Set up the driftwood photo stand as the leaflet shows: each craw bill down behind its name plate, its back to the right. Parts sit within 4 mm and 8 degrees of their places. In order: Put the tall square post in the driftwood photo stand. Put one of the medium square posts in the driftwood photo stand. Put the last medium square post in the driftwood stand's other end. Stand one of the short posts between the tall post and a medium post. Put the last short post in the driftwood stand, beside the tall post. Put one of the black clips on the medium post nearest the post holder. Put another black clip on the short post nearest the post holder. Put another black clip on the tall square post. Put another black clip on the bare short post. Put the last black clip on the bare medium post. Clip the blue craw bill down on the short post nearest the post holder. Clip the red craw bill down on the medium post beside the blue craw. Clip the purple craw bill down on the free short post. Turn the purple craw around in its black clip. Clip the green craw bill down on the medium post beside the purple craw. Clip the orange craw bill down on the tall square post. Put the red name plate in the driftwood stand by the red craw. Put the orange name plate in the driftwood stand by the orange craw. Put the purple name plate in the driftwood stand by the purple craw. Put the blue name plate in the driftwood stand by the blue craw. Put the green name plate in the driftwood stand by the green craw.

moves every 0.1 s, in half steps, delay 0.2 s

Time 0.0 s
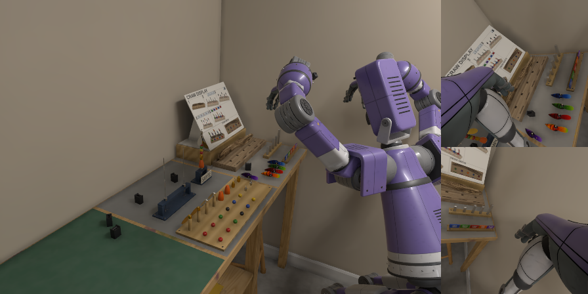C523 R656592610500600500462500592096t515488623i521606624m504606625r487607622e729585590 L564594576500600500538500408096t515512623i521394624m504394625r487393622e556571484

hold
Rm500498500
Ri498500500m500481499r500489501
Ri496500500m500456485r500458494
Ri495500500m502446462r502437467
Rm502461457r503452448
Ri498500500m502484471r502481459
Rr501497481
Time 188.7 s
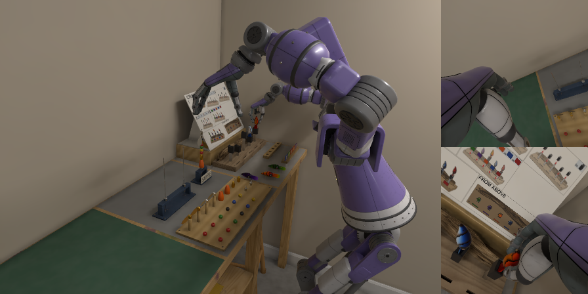C523 R553641689500600502411499545020t515529624i524564625m506564625r490543555e638598638 L498564464500600500598500478096t515512623i521394624m504394625r487393622e574543412

Rt500490500i500511500m500510500r500499505
Rt500488500i500513500m500512500r500497506
Rr500498506
Rr500499505
Rr500500504
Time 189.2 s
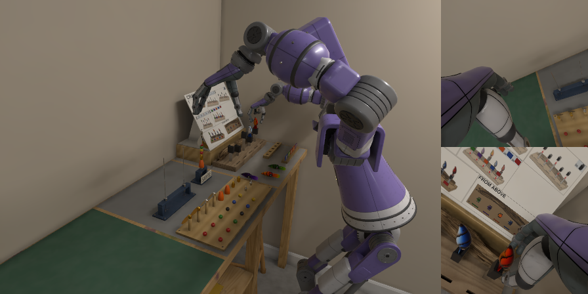C523 R553641689500600502411499545046t515517625i524578625m506577625r490540562e638598638 L498564464500600500598500478096t515512623i521394624m504394625r487393622e574543412

hold
hold
R500498500
R500484500
R499464498
R498444497500496500500
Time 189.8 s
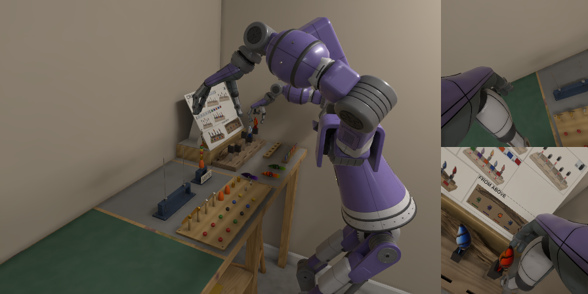C523 R553641689500600502411500545049t515515624i524579625m506579625r490540566e638598638 L498564464500600500598500478096t515512623i521394624m504394625r487393622e574543412

R496438486497492499500
R491454454492482498500
R484476419489470497500e499506498
R481500402486464497500
R481512397486464497500
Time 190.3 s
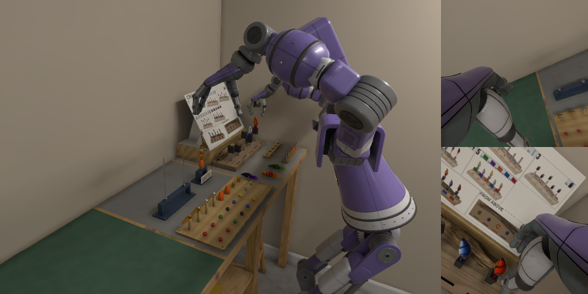C523 R552629684500600499408501539049t515515624i524579625m506579625r490540566e637596639 L498564464500600500598500478096t515512623i521394624m504394625r487393622e574543412

R481522397486464497500
R479528398485464498500
R480530400485464498500
R479532398485464498500
R479532398485464498500
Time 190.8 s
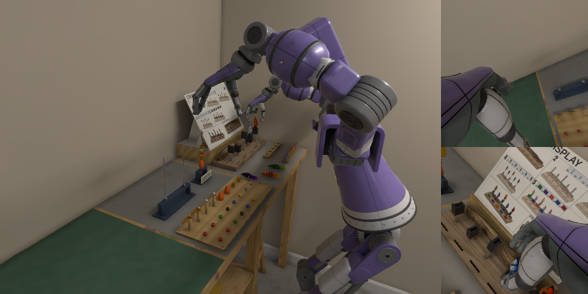C523 R547633655506599488400506505049t515515624i524579625m506579625r490540566e637597639 L498564464500600500598500478096t515512623i521394624m504394625r487393622e574543412

R480534400485464498500
R480536400485464498500
R478536401487466498500
R478536401487466498500
R479536403485466498500
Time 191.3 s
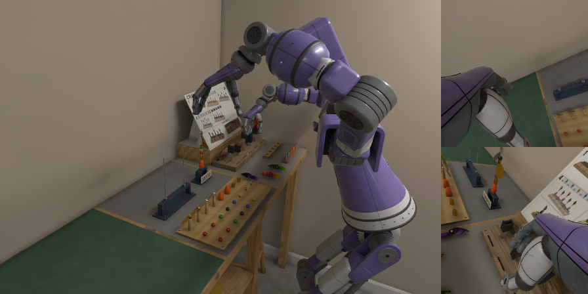C523 R543640632513597479404508475049t515515624i524579625m506579625r490540566e632595640 L498564464500600500598500478096t515512623i521394624m504394625r487393622e574543412

R479538403485464498500e440484508
R479538403487464498500e429478505
R481538405487466498500e421480500
R481538409487468498500e421490496
R485532423489472497500e429494494
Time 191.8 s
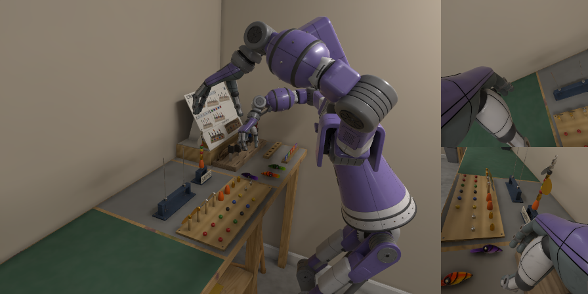C523 R537651603524593474419504442049t515515624i524579625m506579625r490540566e613590642 L498564464500600500598500478096t515512623i521394624m504394625r487393622e574543412

R488524440490478499500
R492516458493486500500
R494512471496490500500
R498506485
hold
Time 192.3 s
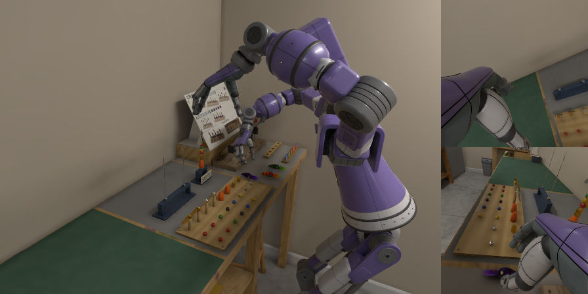C523 R534658586531591472432500427049t515515624i524579625m506579625r490540566e599589640 L498564464500600500598500478096t515512623i521394624m504394625r487393622e574544412

hold
hold
R498514501t500506500i499495500m500495500
R498530501e492520498
R498544501t500505500i500495500m500495500
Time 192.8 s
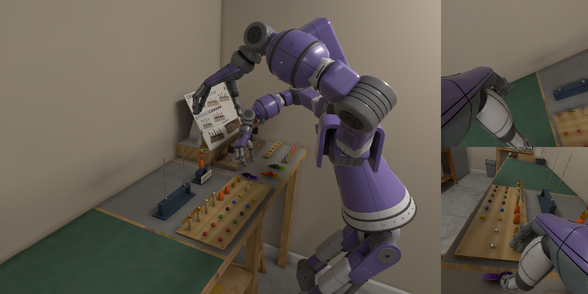C523 R534658585531591472433500426048t515515624i524579625m506578625r490540566e598590640 L498564464500600500598500478096t515512623i521394624m504394625r487393622e574544412

R499552503t500504500i500495500m500495500
R499550503t500504500i500495500m500495500
R500542500500500500500t500504500i500495500m500495500
R500534500t500505500i500495500m500495500
R500526500t500505500i500495500m500495500
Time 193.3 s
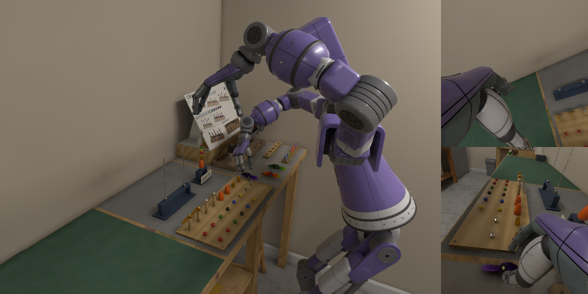C523 R533669586531591471433500426033t515522625i524570625m506570625r490540566e596595639 L498564464500600500598500478096t515512623i521394624m504394625r487393622e574543412

R500514500t500505500i500495500m500495500
Rt500505500i500495500m500495500
Rt500500499i500494500m500497500
Rt500503499i500499499m500498499
Rt501508498i499498499m500497498r500500499
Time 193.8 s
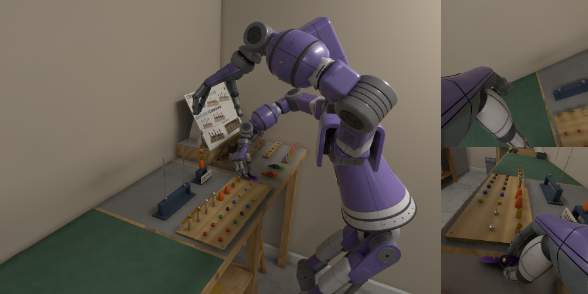C523 R533674585531591471433500426020t515528625i524563626m506563626r490540566e594597639 L498564464500600500598500478096t515512623i521394624m504394625r487393622e574543412

R500498500t501514497i499497499m500496498r500500497
R500484500i499495499m500495498
R499468503504502502500i499494498m500494498r500500497
R499456510515508510500i499493498r500500497
R501450521526516517500r500500497
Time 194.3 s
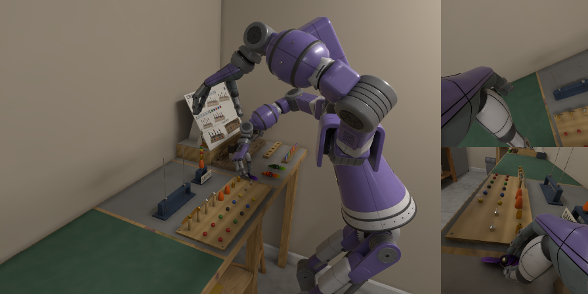C523 R534672586531591472433500426018t515530624i523563626m507563625r490540563e596596639 L498564464500600500598500478096t515512623i521394624m504394625r487393622e574543412

R499442533538522524500r500500497
R496438544542526528500
R493438551545528529500i499494498r500501497
R493442555546528531500
R490446557546528531500
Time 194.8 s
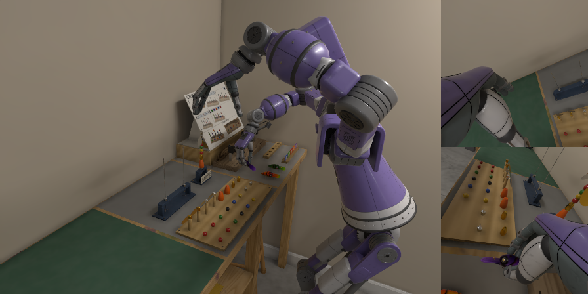C523 R532658594510599496420506440018t515529624i523562626m507562625r490540559e612590642 L498564464500600500598500478096t515512623i521394624m504394625r487393622e574543412

R489448560547530532500m499494498r500501499
R489452560546530531500
R488454563548528530500
R488458565548528530500r500501499
R487464568549528531500
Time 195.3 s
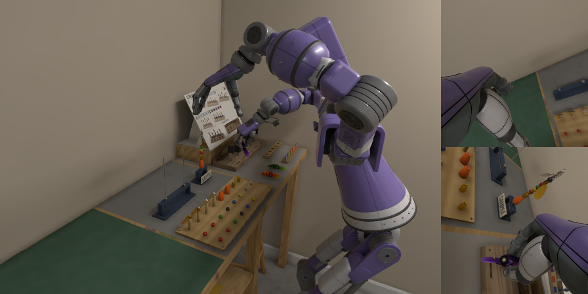C523 R529646609489594533408502462018t515529624i523562625m506562625r490542556e620591642 L498564464500600500598500478096t515512623i521394624m504394625r487393622e574543412

R486474571547528532500
R485488569545528529500
R489512556540526525500
R491530536533518520500
R496536516522510513500
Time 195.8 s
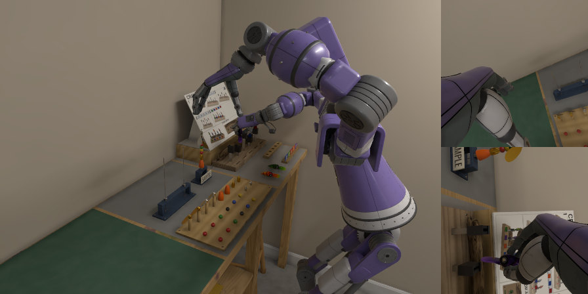C523 R525636630480564574402485487018t515529624i523562625m506562625r490543555e617592642 L498564464500600500598500478096t515512623i521394624m504394625r487393622e574543412

R499532505513506506500
R500518500507504503500
hold
R500500500500500500500
hold
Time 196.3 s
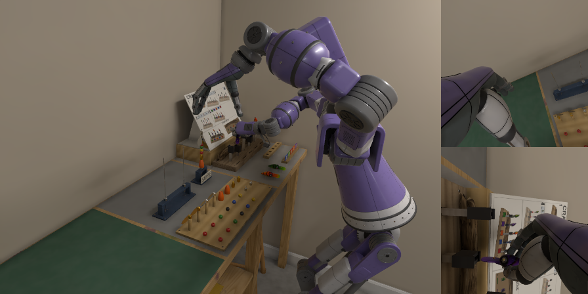C523 R525643634481551584403478492018t515529624i523562625m506562625r490543555e610594641 L498564464500600500598500478096t515512623i521394624m504394625r487393622e574543412

hold
R500500500497496495500
R502498499493490488500
R502498499489488486500
R502498499490490487500
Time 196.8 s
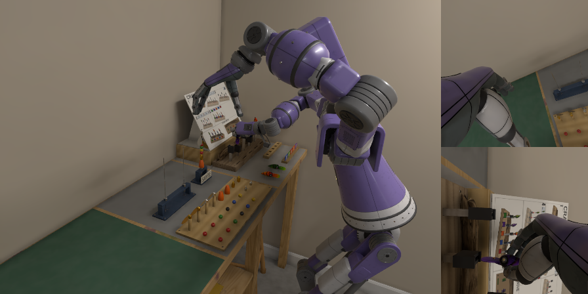C523 R525643634481554582402482489018t515529624i523562625m506562625r490543555e613594642 L498564464500600500598500478096t515512623i521394624m504394625r487393622e574543412

R500504500496494493500t499512497
R500508500
R500512500
R500512500
R499512498501500497500
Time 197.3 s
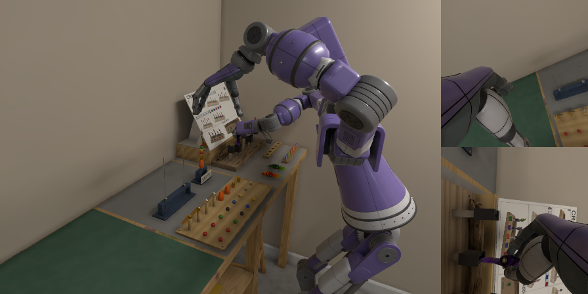C523 R525644633480558579402487485018t514529624i523562625m506562626r490543555e616594642 L498564464500600500598500478096t515512623i521394624m504394625r487393622e574543412

R499512498503500498500
R498512497505500497500
R497512495507500496500
R496512493509500495500
R497512495509500495500
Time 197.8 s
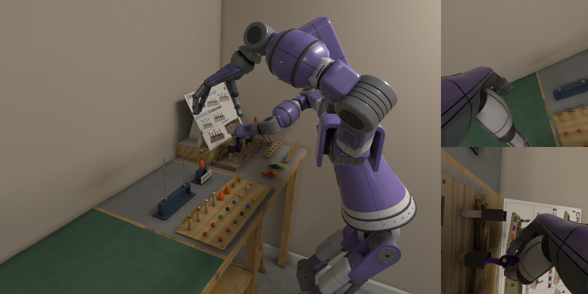C523 R525647633481556580402489485018t514529624i523562625m506562626r490543555e613594642 L498564464500600500598500478096t515512623i521394624m504394625r487393622e574543412

R500508496
hold
hold
hold
Rt501509498i500496499m500496498
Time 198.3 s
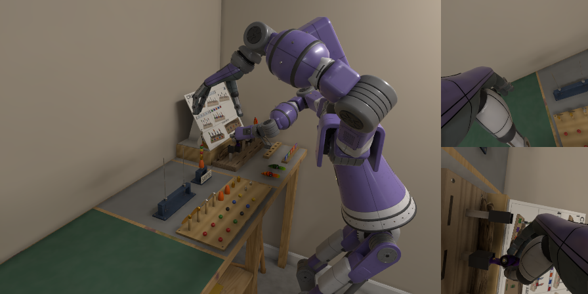C523 R524649632483553583402492485018t514529624i523562625m506562626r490543555e609594641 L498564464500600500598500478096t515512623i521394624m504394625r487393622e574543412

Rt500502500i500499500m500499500
Rt500499500i500501500m500501500
Rt500499500i500501500m500501500
Rt500499500i500502500m500502500
Rt500498500i500503500m500503500
Rt500495500i500506500m500506500r500499502
